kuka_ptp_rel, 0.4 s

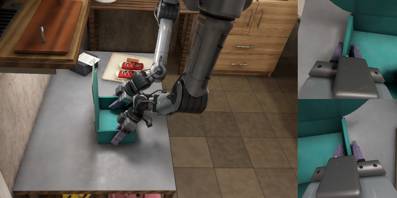R joints 1 14 -78 65 52 -42 36, 301 -115 39, 61 -19 -77, -2 -98 22, 33. L joints 8 13 -90 62 49 -52 48, 296 101 31, 58 20 -79, 2 -97 -23, 33. Torso joints 680. Base. Camera 315 908 964, -13 -74 -66, -99 11 8

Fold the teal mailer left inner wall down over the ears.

R: PTP_REL {A1 0.02, A2 -0.31, A3 -0.01, A4 -0.38, A5 -0.08, A6 0.11, A7 0.13}
L: PTP_REL {A1 0.16, A2 2.64, A3 0.73, A4 6.66, A5 0.40, A6 -3.17, A7 -2.94}
